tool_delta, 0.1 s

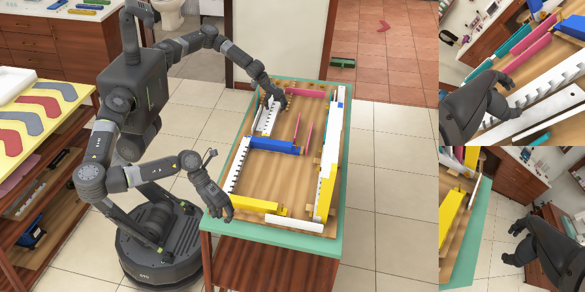R -29 1030 916, 0 100 0, 79 0 -62, 50, tips 15 14 124, 24 79 126, 6 80 126, -10 40 66, -21 39 59. L 239 1102 1656, 0 100 0, -96 0 29, 52, tips 14 -14 125, 24 -80 126, 6 -80 126, -10 -40 66, -21 -39 59. Base. Camera 1171, -2 63 78, 100 3 0

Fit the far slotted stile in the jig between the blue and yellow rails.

R500500500500500500499t500500500i500500500m500500500r500500500l500500500 L500500515500500500501t500500500i500500500m500500500r500500500l500500500 B500500500
